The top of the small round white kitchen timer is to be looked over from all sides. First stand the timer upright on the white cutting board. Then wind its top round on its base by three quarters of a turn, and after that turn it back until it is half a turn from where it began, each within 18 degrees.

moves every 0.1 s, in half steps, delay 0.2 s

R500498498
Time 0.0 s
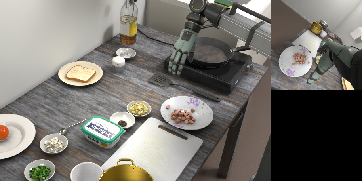C537 R555697552500600500445500417096t515488623i521606624m504606625r487607622e585648560

hold
Ri501500500r500489501
Ri502500500m501500500r500458494
Ri502500500m502500500r502437467
Rm502500500r503451448
Rr502480458
Rr501497480
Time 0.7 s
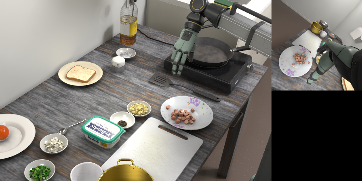C537 R555696552500600500445500417096t515488623i523605624m505606625r489549601e585648560

Rr500499493
Rt500501500i500499500m500499500r500500495
R494498503500502500500
R485498513500508500500t500501500
R465498531502516500500m500499500
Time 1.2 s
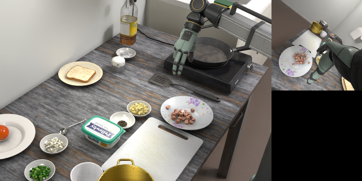C537 R555696552500600500445500417096t515488623i523605624m506606625r490540567e585648560

R445500549502528500500t500502501i501499501m500497500
R429500567500536500500t500501501m500499500
R420502577500542500500t500502501i500498501m500498500
R416504580500544500500t500501500
R414508580502544500500
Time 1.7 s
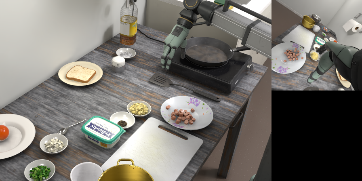C537 R544697562500600500430500428096t515490624i524604625m506604625r490540566e580648566

R416512580502544500500t500501500
R416514580502544502500i500501500
R416516580502544502500t500501501
R416518580502546502500t500506501i500499500m500497500r500500499
R414522582502546500500t500501500i501500500m500498500r500499500
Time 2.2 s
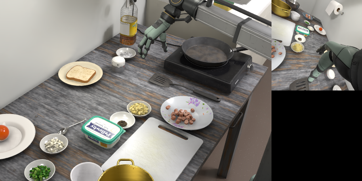C537 R525699581501600499410500456096t515491624i524603625m506603625r490540566e568650578

R414528582502546500500t500501500i500501500r500500501
R414532582502544500500t500505501i500499500m500496500r500500499
R414534582502544502500t500499500i500500499m500499500r500501500
R418534578502544502500t500498499
R423536573502542502500t500497499i500500499r500500501
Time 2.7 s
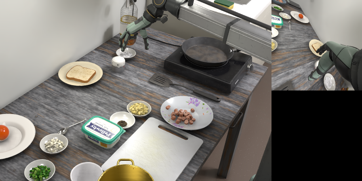C537 R506706600501600499400501490087t515497625i524600626m506599625r490540566e553655589

R438532558502534500500
R456522542502524500500
R476512522502514500500
R489504507
hold
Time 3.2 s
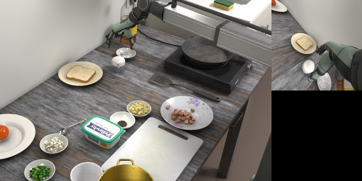C537 R491713615501600499402501517090t515494624i524599625m506599625r490540566e538661597

hold
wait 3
R500494496
hold
hold
hold
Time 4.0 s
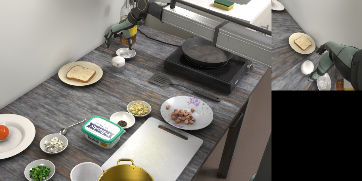C537 R490713616500600500402500519090t515494624i524599625m506599625r490540566e537662597

R500506496
R500520496t500501500i500499500m500499500
R498540496
R498556496t500502500i500497500m500498500
R498566498t500505500i500496500m500495500
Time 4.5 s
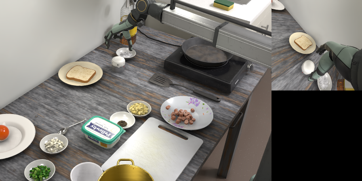C537 R490715615500600500402500519089t515495624i524598625m506599625r490540566e537663597

R500570498t500505501i500497501m500498500r500500499
R500566498t500501500i500498500r500500499
R500560498t500502500i500495500m500497500r500499500
R500546498t500503500i500496500m500495500r500500501
R500530498t500504500i500497500m500495500
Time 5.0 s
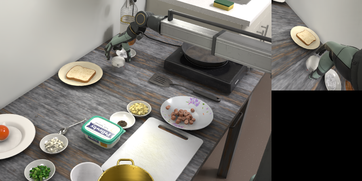C537 R490731615501600500402501519080t515499625i523594626m506596625r490540566e537676597

R500516496t500502500m500499500
Rt500506500i500496500m500498500r500500498
R500498498t500501500i501500500r500500499
Rt500502500i500498500m500497500
Rt500499500i500499500m500499500r500500501
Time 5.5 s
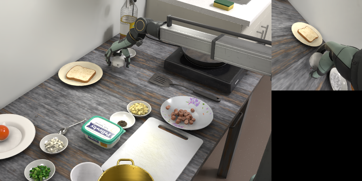C537 R490737615500600500402500519069t515505625i523588625m506591625r490540566e537683597

Rt500503500i500495500m500496500
Rt500507500i500492500m500493500
Rt500510500i500490500m500490500
Rt500510500i500501500m500495500
Rt500499500i499500500m501500500
Rt500504500i499497500m500499500r500500499
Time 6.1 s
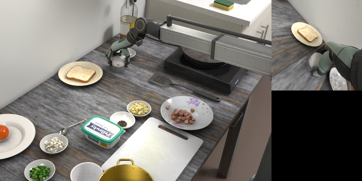C537 R490737615500600500402500519058t515510625i524583626m506583626r490540566e537683597

Rt500508499i500493499m500495499r500500497
Rt500511499m500494499
Rr500500497
Rt501512499i499493500m500494499r500500497
hold
Rr500500497
hold
Rr500501497
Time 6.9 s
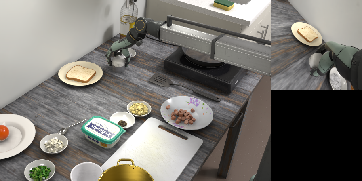C537 R490737615500600500402500519056t515510625i524582625m506582625r490540561e537683597

hold
R500486498e500490500
R500470498r500501498e500474500
R500450498e502454498
R500438496e502442500
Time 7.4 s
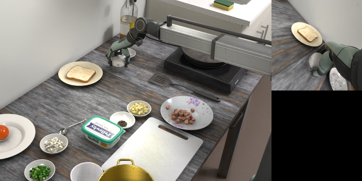C537 R490737615500600500402500519056t515510625i524582626m506582625r490541558e537683597

R500436496e502442498
R500442496e502446500
R500446498e502450500
R500456498e502458502
R500472498
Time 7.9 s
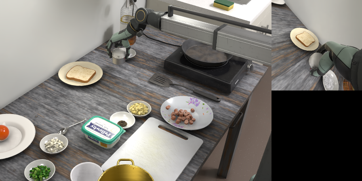C537 R490725615500600500402500519056t515510625i524582626m506582625r490542556e537671597

hold
hold
hold
hold
hold
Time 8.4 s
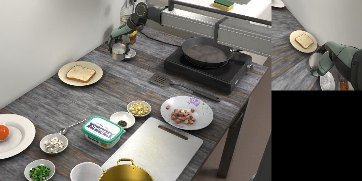C537 R490720615500600500402500519056t515510625i524582626m506582625r490542556e536666597

R506494484500498500500
R509494469500494500500
R516496439500490500500
R524496416500486500500
R530496394500482500500
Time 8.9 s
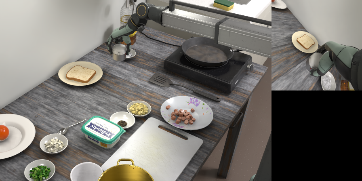C537 R491719612500600500401500517056t515510625i524582626m506582625r490542556e537665595

R534494383500480500500
R534496377500478500500
R534496377500478500500
R534496377500478500500
R534496377500480500500
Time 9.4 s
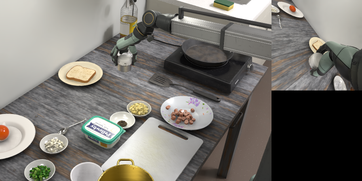C537 R498719588500600500400500502056t515510625i524581626m506582625r490542556e544665578

R534498377500480500500
R534498377498478500500
R534496375498478500500
R534496377498478500500
R534496375500480500500
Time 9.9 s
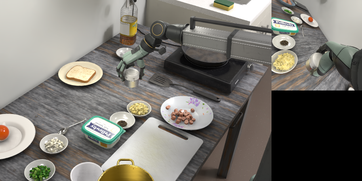C537 R505719560500600500401500485056t515510625i524581626m506582625r490542556e552665556

R534496377500480500500
R534496377500478500500
R532496377500478500500
R532498377498478500500
R534498377498478500500
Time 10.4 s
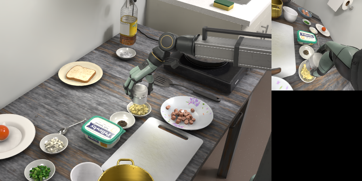C537 R513719532500600501405500469056t515510625i524581626m506582625r490542556e560665535

R534498379498478500500
R534498377500480500500
R534498377500480500500
R534498377500478500500
R534496381498478500500
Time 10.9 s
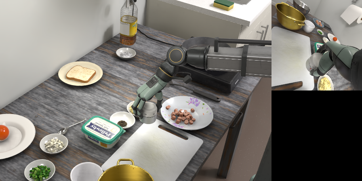C537 R520719504500600501412500453056t515510625i524581626m506582625r490542556e566664514

R531500387498480500500
R525512404498482500500
R519530426500484500500
R512550455500486500500
R506562478498488500500
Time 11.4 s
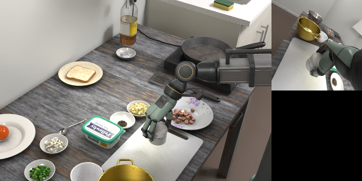C537 R527721479500600500420500440056t515510625i524581626m506582625r490542556e571665495

R501556494498492500500
R498546500
R500532500500498500500
R500522498
R500512498
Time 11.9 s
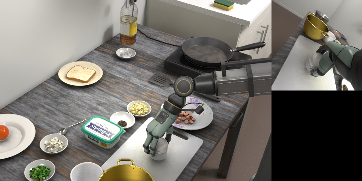C537 R528733475500600500424500435056t515510625i524581626m506582625r490542556e571675492

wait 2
R500500500t501509499i500495499m499496499r500501500
R500498500t500503500i500498500m500498500
R500496500t500499500i500501500m500501500r500499500
R500494498r500499500
R500492498500492500500t500499500i500501500m500501500
R500488498500478500500i500501500m500501500
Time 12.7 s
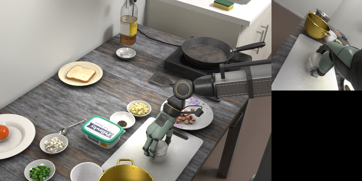C537 R528735475500600500425500434058t515509624i524582625m506582625r490543556e571677492

R500488500500456500500t500497500i500503500m500503500
R500486500500436498500t500494500i500507500m500507500r500499503
R498486500500418498500t500495500r500499505
R498486498500404500500t500498500r500498506
R498488498500398500500r500499506
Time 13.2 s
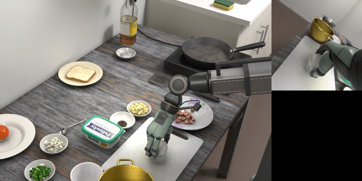C537 R529733475500600500442500418066t515506624i524586626m506586625r490542557e566676495

R498488498500394500500r500500505
R498490498500394498500
R500496500500396498500
R500498500500404498500
R498498498500416498500
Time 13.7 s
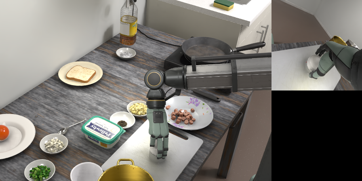C537 R529730475499600500517500401072t515503624i524590625m506590625r490540565e545674497

R498498498502438498500
R498498498502460498500
R500500500502480498500
hold
hold
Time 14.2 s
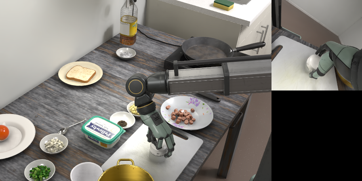C537 R528730475499600500569500428072t515503624i524590625m506590625r490540566e531674490

hold
R500498498
hold
Rt500503500i500497500m500497500
Rt500509500i500496500m500496500
Rt500501500i500499500m500499500
Rt500503500i500498500m500498500
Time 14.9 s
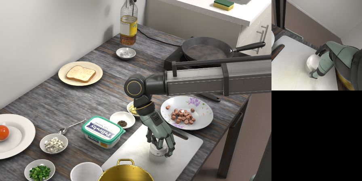C537 R528730475500600500572500430068t515505624i524588625m506589625r490540566e531674489

Rt500514499i499492500m500492499r500500498
Rt502531495i499484499m500484497r500500497
Rt503543488i498478497m500479495r500500497
Rt504542488i498477497m500480495r500500497
R502502498t504544486i498474495m500476494r500500497
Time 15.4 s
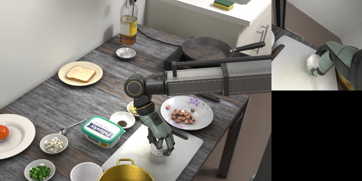C537 R528730475500600500572500430055t515514624i524584625m506583625r490540563e531674489

R502506498i498474495
R500510498t504544485r500501497
R500512498t504543486i498477496m500479494
R500512500500504500500t503540488i498478496m500480495r500501497
R500510500500514500500t503537490i498480497m500481496r500501498
R500510500500534500500t503536491i498481497m500483496
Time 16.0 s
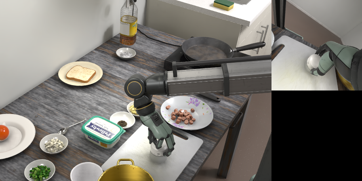C537 R529730475500600500572500430053t515514624i524582625m506582625r490541558e531675489

R498510500500558500500t504534492i498482498m500483497r500501499
R500510500500580500500t504533492i497483498m500484497
R500510500500594500500
R500510500500602500500
R498510498500606500500t504535491i498481497m500483496
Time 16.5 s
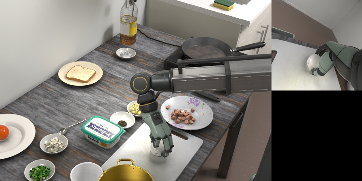C537 R529730475500600500546501411054t515513624i524582625m506582625r490543556e537675494

R498510498500608500500t504537490i498480497m500482496
R500510498500608502500
R500510500500608502500
R500510498500608502500t503537491m500483497
R498510498500606502500
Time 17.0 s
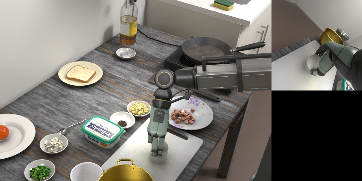C537 R529731475501600501467501406054t516513624i524582625m506581624r490543556e558674497

R498510498500606502500
R498510498500606502500t503536491i498482497m500484496
R498510498500604500500
R498510498502602500500
R498510498502598500500
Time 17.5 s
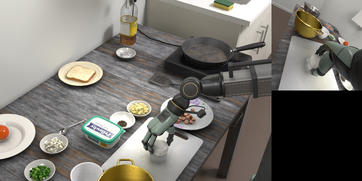C537 R529731475501600500408501462054t516513624i524582625m506581625r490543556e576673486

R498510496502598502500
R496510498502602502500
R496510498502606502500
R496510500502608500500
R496510500502608500500
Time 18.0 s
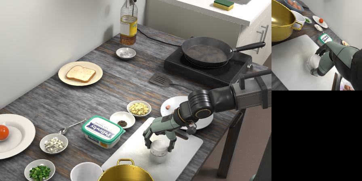C537 R529731475501600499408501538054t515513624i524582625m506581624r490543556e579673469

R496510500502606500500
R496510500502606500500
R496510500502606498500
R496510500500608498500
R496510500500608498500
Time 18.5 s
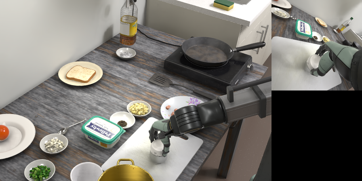C537 R529731475499600499466501594054t515512624i524581625m506581624r490543556e566674455

R496510500502606498500
R496510500502598498500
R496510500500586498500
R496510500500564498500
R496510500500542498500
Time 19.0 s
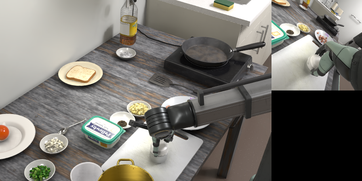C537 R529731474499600500546501589054t515512624i524582625m506581624r490543556e544674452

hold
R498510502500508498500
hold
hold
R498510500500492500500
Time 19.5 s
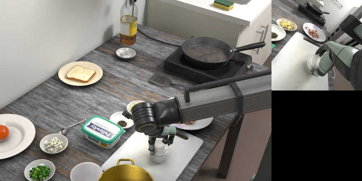C537 R529731474500600500572500570054t514512624i524581625m506581624r490543556e536675456

R498510500500480500500
R498510500500458500500
R498510500500438500500t506536491i498482498m500484497
R498510500502418500500
R498510500502408500500
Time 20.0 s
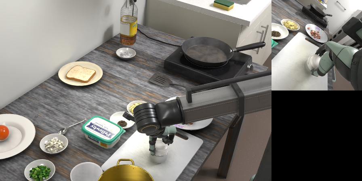C537 R529731474500600499563501577054t514513624i524582625m506581624r490543556e538675455

R496510500502402500500
R496510502500400500500t504537491
R496510500500398500500
R498510500502400500500
R498510500502408502500
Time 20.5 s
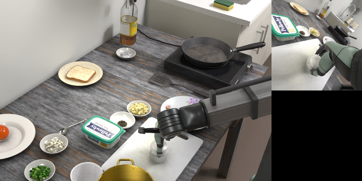C537 R529731475500600499499501600054t516512624i523582625m505581624r490543556e556674452

R498510500500418502500
R498510500500438502500
R496510498500458500500t502537491
hold
R496510498500492500500
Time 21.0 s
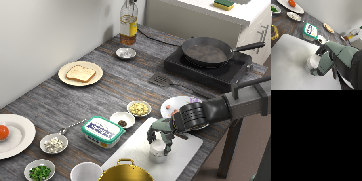C537 R529731475500600500436501577054t517513624i524582625m506581624r490543556e573673460

hold
hold
R498504498t502528494i499486498m500487498
R498498498t501510499i500495500m500496500
R498496498t500499500i500501500m500500499
Rm500500499
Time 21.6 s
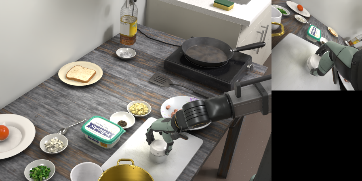C537 R529730475500600500429501571054t515513624i524582625m505581625r490543556e574673461

R498494500
R498490500t500499500i500502500m500502500
R500484500t500497500i500504500m500504501
R500476500t500496500m500504501r500499502
R500458498t500494500i500506500m501506501r500499505
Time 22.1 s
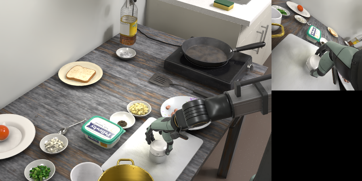C537 R528729475500600500429500571059t515510624i524584625m505583624r490543556e574672461

R500440498t500498500i500503500m501503500r500497506
R500424498t500497500i500505500m501505500r500498506
R500416500i500503500r500499505
R498416500t500495500i500506500m500506500
R498424498t500498500i500502500m500503500
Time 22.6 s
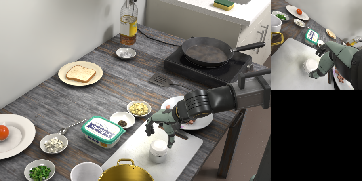C537 R529719475500600500429501571071t515504624i524591625m506590625r490540562e575664461

R500444498t500496500i500504500m500505500r500500501
R500462498t500494500i500506500m500507500
R500480500t500491500i500508500m500509500
Rt500491499i500507499m500508500
Rt500495499m500504500
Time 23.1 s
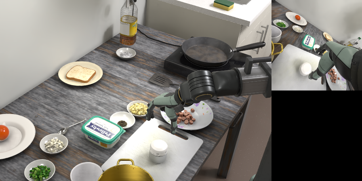C537 R529704475500600500429501571085t515498624i524599625m506598625r490540566e575651461

Ri500501500m500501500
Ri500499501m500499500
hold
hold
hold
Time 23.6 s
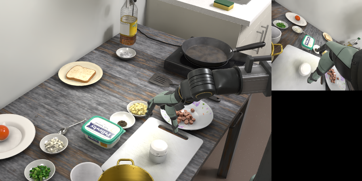C537 R529703475500600500429500571096t515490623i524605625m507605625r490540566e575651461

R498502500
hold
hold
hold
hold
hold
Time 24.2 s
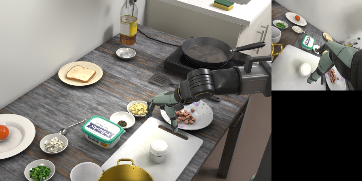C537 R528703475500600500429500571096t515490623i524603625m507605625r490540566e575651461

hold
hold
hold
hold
hold
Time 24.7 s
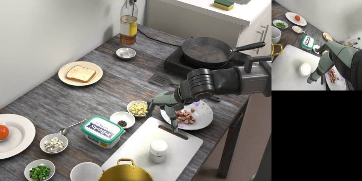C537 R528703475500600500429500571096t515490623i524603625m507605625r490540566e575651461

hold
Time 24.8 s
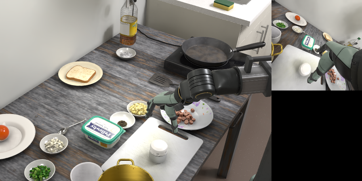C537 R528703475500600500429500571096t515490623i524603625m507605625r490540566e575651461

hold
hold
hold
hold
hold
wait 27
done
